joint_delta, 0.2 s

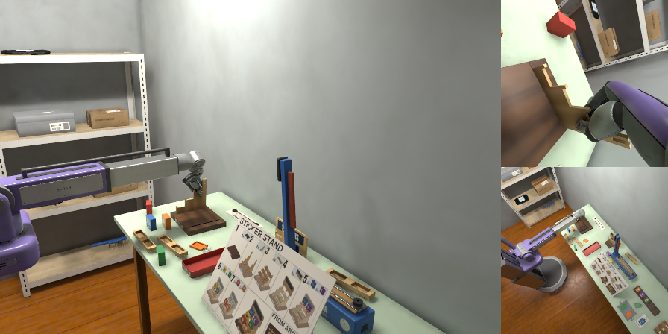R joints -3 89 260 33 -72 -111, 847 132 100, 43 -8 -90, -14 98 -15, 1, tips 15 40 122, 20 57 122, 5 54 123, -12 51 119, -28 53 107. Torso joints 616. Base. Camera 66 -1378 797, 55 77 -31, 82 -58 1

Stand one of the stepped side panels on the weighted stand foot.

R499496493501516490499t498518492i500491497m500491496r500499500l500500501 B500500500
